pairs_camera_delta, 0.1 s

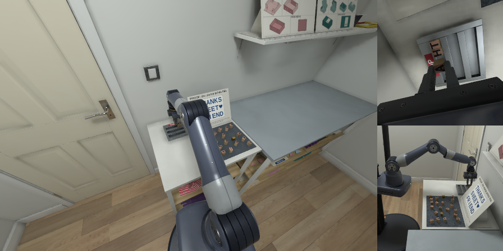R -99 -31 920, -3 66 75, 38 71 -60, 21. Base. Camera 702, 0 -71 -70

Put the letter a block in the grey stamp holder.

position x=+0 y=+5 z=+5 grip=-21 | base forward=+0 left=+0 turn_left=+0.0
